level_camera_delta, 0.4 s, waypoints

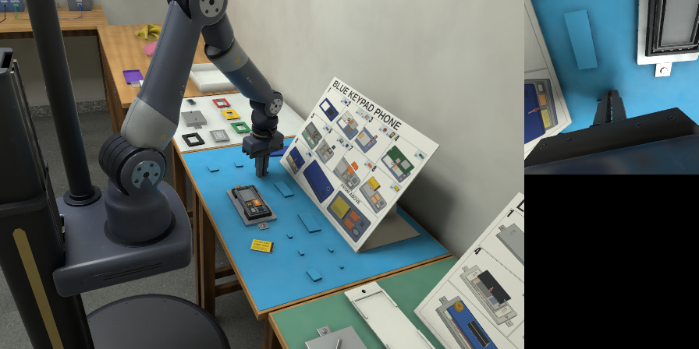R 39 647 1001, 0 100 1, -82 1 -57, 5. Base. Camera 1460, 4 55 84, 100 -7 0

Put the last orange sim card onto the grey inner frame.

R483503491500464500502 B500500500
